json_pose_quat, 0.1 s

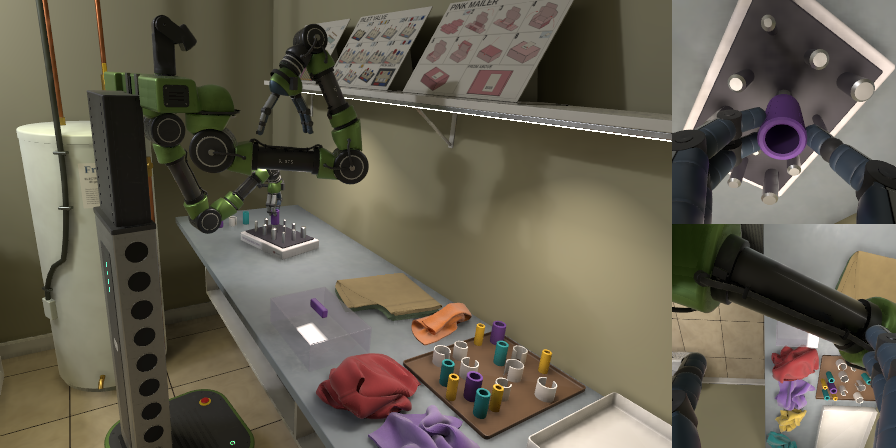R 233 -344 1449, 0 0 -100, 100 0 0, 126, tips 0 -75 146, 12 74 147, -12 74 147. L 564 276 1002, 0 0 -100, 81 59 0, 30, tips 0 24 145, 12 -23 147, -12 -23 146. Base. Camera -396 -1380 1590, 59 74 -32, 79 -61 5
{"right": {"position": [0.233, -0.344, 1.449], "rotation": [0.001, -0.707, -0.707, 0.001], "gripper": 0.126, "thumb": [0.000, -0.075, 0.146], "index": [0.012, 0.074, 0.147], "middle": [-0.012, 0.074, 0.147]}, "left": {"position": [0.564, 0.276, 1.002], "rotation": [0.001, 0.454, 0.891, -0.002], "gripper": 0.030, "thumb": [0.000, 0.024, 0.145], "index": [0.012, -0.023, 0.147], "middle": [-0.012, -0.023, 0.146]}, "base": [0.000, 0.000, 0.000]}

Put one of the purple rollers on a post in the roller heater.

{"left": {"position": [0.564, 0.276, 0.976], "gripper": 0.015, "thumb": [0.000, 0.015, 0.141], "index": [0.012, -0.014, 0.144], "middle": [-0.012, -0.013, 0.144]}}
